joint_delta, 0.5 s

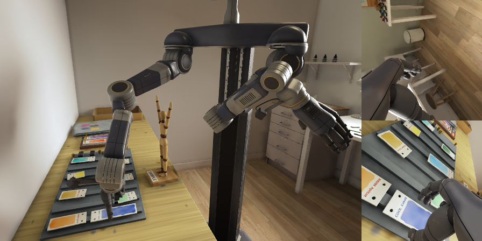R joints 14 65 -109 38 77 -96 165, 487 -249 39, -2 -2 -100, -69 -72 3, 57, tips 15 11 124, 24 83 125, 6 83 125, -10 40 66, -22 39 60. L joints -70 46 82 135 -95 -93 -35, 200 341 311, -70 29 -65, -58 -76 29, 96, tips 15 12 123, 21 -106 124, 4 -106 125, -13 -107 122, -28 -104 102. Torso joints 642. Base. Camera 941 254 533, -85 -44 -27, -46 89 1

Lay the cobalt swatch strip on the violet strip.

R483481504461495517485501t500500500i500500500m500500500r499500500l500500500 B500500500
